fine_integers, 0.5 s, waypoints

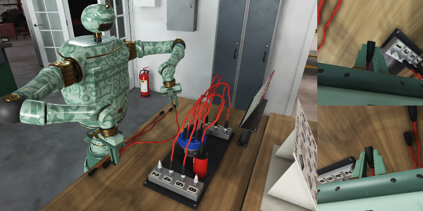R 390 -323 113, 11 -2 -99, -96 25 -11, 16. L 404 187 131, 20 7 -98, 90 38 21, 16. Base. Camera 897 -833 709, -45 77 -46, 87 50 -2
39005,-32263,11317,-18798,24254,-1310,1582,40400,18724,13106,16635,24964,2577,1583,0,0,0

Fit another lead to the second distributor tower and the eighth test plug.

46638,-30980,15450,-14114,22230,2651,46,46072,13573,18645,10592,23431,-786,0,-5,-1,2
